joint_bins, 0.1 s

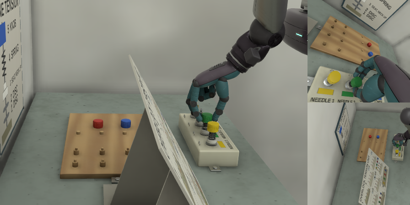R joints -47 61 -19 142 18 -46 38, 338 60 75, 0 -1 -100, 97 -23 0, 20, tips 10 28 124, 24 62 125, 6 63 125, -11 43 56, -22 42 51. Torso joints 842. Base. Camera 511 1062 423, -4 -95 -30, -100 3 5

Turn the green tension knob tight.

137 134 115 127 86 108 114 65 128 128 128 128 128 128 128 128 128 128 128 128 128 128 128 128 128 128 128
